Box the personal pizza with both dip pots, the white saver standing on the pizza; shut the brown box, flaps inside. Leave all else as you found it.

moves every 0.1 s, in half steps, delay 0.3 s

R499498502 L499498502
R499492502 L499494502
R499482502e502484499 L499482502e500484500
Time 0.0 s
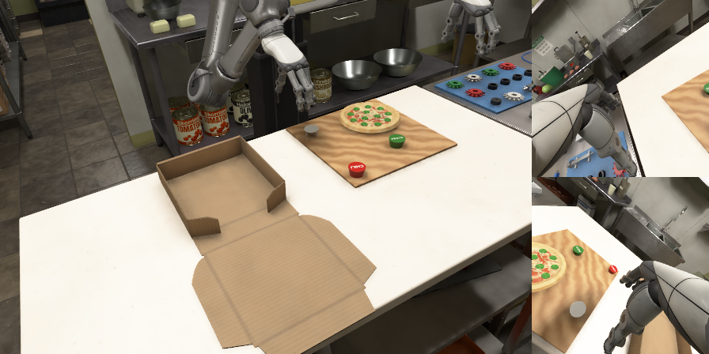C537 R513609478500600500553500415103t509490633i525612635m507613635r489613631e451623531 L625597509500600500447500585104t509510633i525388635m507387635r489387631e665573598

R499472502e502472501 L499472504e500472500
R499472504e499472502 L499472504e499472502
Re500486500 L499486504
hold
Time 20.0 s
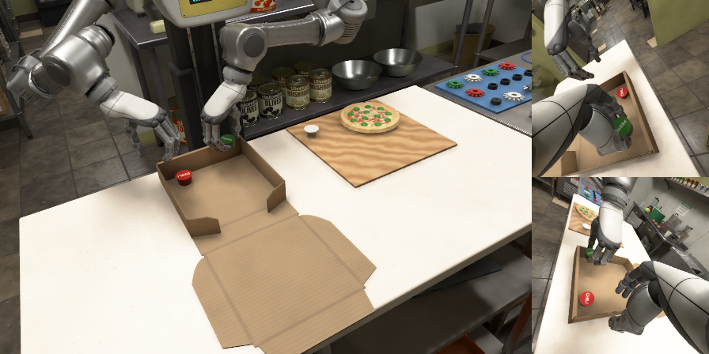C537 R436614432500600500599500487045t514520634i525581636m507582636r489582631e352592490 L470629458511599509577486563031t515474634i525427635m506426635r489433631e550580528

L501532504t500489498
L501524504t500490498
L500514502t500490498
Lt500490498
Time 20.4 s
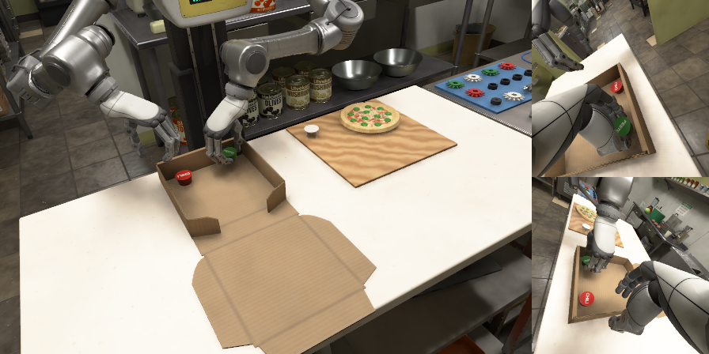C537 R436614432500600500599500487045t514520634i525581636m507582636r489582631e352592490 L470637458511599510577485563031t515474634i525427635m506426635r489433631e548585530

Lt500489498
Lt500489498
Lt500489498
Lt500489498
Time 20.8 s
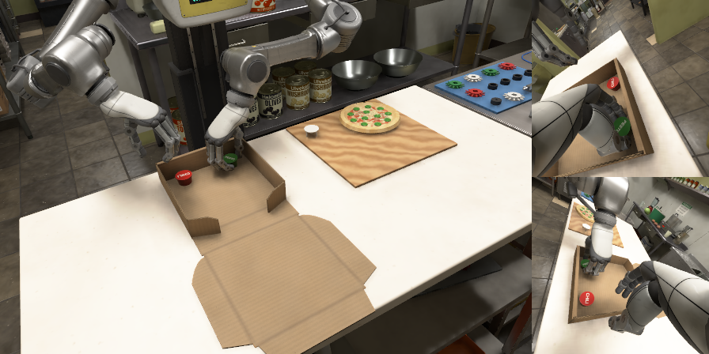C537 R436614432500600500599500487045t514520634i525581636m507582636r489582631e352592490 L470640458511599509577486563031t515474634i525427635m506426635r489433631e548586530

Lt500489498
Lt500489498
L503498505t500489498
Lt500489497
Lt500489497
Lt500489497
Lt500490498
Lt500492498i499505499m500503499
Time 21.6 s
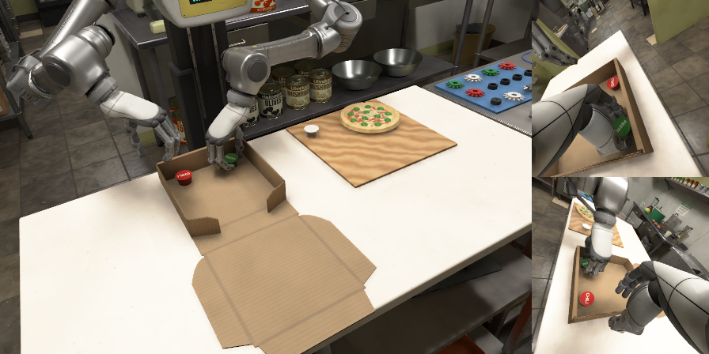C537 R436614432500600500599500487045t514520634i525581636m507582636r489582631e352592490 L471640459511599509577486563031t515474634i525427635m506426635r489433631e548586530

Lt500497500i500502500m500501500
Lt500501500i500499500m500499500
Lr500499500
Li500499500m500499500r500498500
Lt500501500i500499500m500499500
Lt500502500i500497500m500497500r500496500
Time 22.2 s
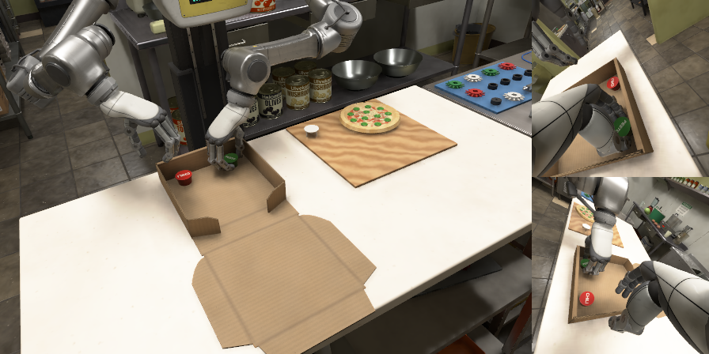C537 R436614432500600500599500487045t514520634i525581636m507582636r489582631e352592490 L471640459511599509577486563033t514475634i525426636m506425636r489433631e548586530

Lt499505500i500493500m500494500r500493500
Li500494500r500490500
Lr500490500
Lt500500501
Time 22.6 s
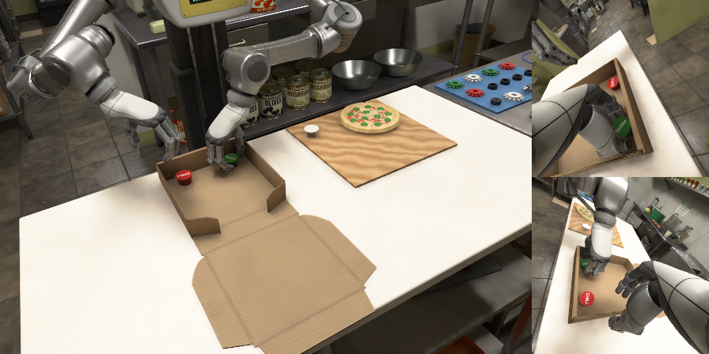C537 R436614432500600500599500487045t514520634i525581636m507582636r489582631e352592490 L471640459511599509577486563039t514478634i525422635m507422635r489428631e548586530

Lt500499500
hold
hold
L502486502
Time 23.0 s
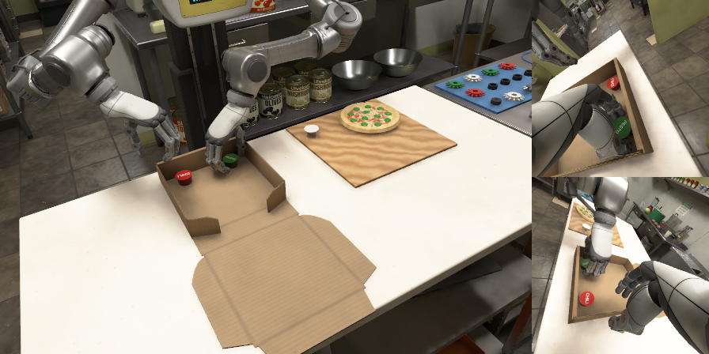C537 R436614432500600500599500487045t514520634i525581636m507582636r489582631e352592490 L471640459511599509577486563045t514479634i525419636m507419636r489418631e548586530

L502470502
L502450502
L500440502
L502446502
L502460502
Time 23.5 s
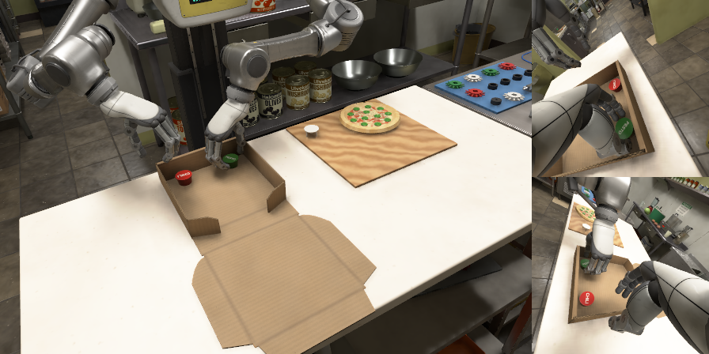C537 R436614432500600500599500487045t514520634i525581636m507582636r489582631e352592490 L471633458511599509577486563045t514479634i525419636m507419636r489418631e549583529

L501478504
hold
L500498502
hold
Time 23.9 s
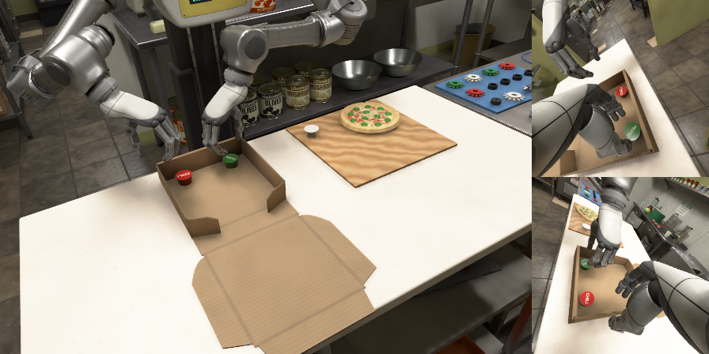C537 R436614432500600500599500487045t514520634i525581636m507582636r489582631e352592490 L471626459511599509577486563045t514479634i525419636m507419636r489418631e550579528

Rt501503500i500497500m500498500r500498500 L502496502t500499500i500502500m500502500r500502500
R509498504t501506500i500494500m500494500r500495500 L509488504t501495500i500505500m500505500r500505500
R521498507t501506500i500494500r500495500 L523476507500498500500i500505500m500505500r500505500
R542496514500502500500t500501500i500499500m500498500r500495500 L544466514500494500500i500505500m500505500r500505500e539480511
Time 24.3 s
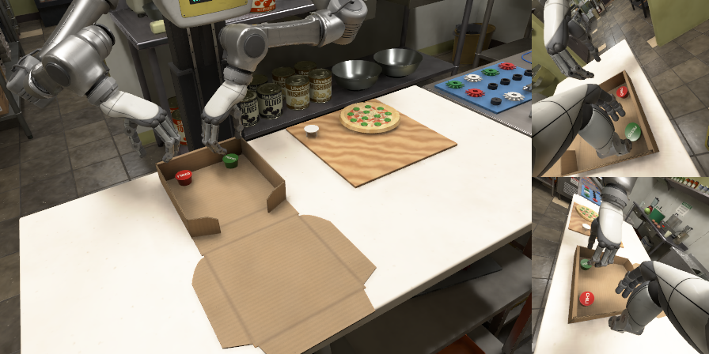C537 R436614432500600500599500487044t514521634i525581636m507581636r489581631e352592490 L471626458511599509577486563044t514479634i525419636m507419636r489418631e550579528

R563496522500508500500t501509498i499494499m500497499 L567460523498488500500t499500500i499501500m500501500
R582500535500516500500t500501500i500499500m500498500r500499500 L588466536498476502500t500491498i499506499m500503499
R594500546502522498500t500505499i500496499m500498499 L604478550497464503500t500501500i500501500m500501500
R601502553502526498500t500497501i500501500m500499500e574546498 L612492558497454503500t500499500i500502500m500501500
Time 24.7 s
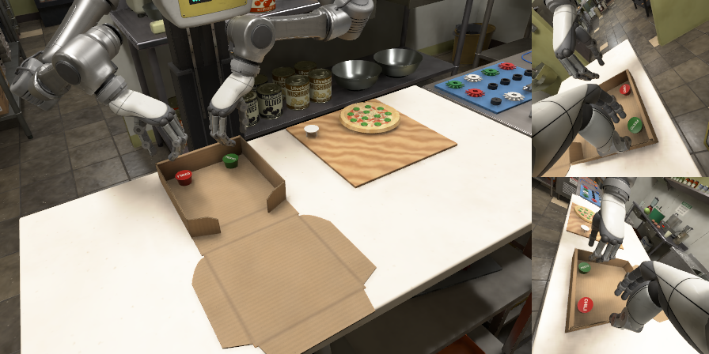C537 R443614434500600501599500485033t515526634i525575636m507576635r489575631e356594488 L479620461511599509574486566034t514475634i525424636m506425636r489424631e558576531

R604502556502530498500i500501500 L617498563497450503500t500491498i500506499m500504499
R606504557502532498500 L619500563499448504500t500501501i500499500m500501500
R606502557502532498500t500499500 L619502563500446502500t500501501m500499500
R608504557502530498500 L619502563500446502500m500498501
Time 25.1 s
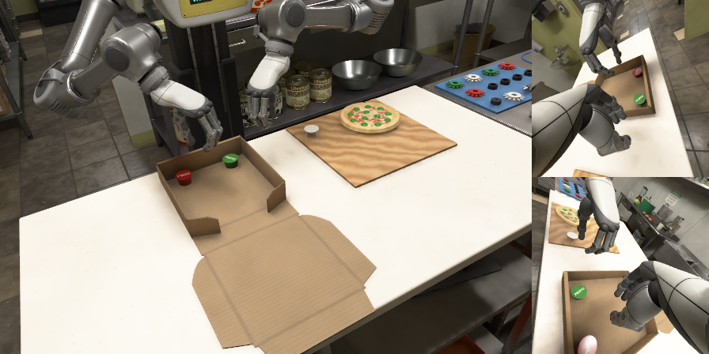C537 R464615444501600503594500467029t515528634i525573635m507574635r489575631e371603487 L501617471505600509551490585028t515472633i525428635m506426635r489425631e575580549

R608502557502530498500 L621502564498448502500
R606502557502530498500 L621502564497448503500
R604502556502530498500 L619502563497448503500
R604504556502530498500 L617500563498448502500
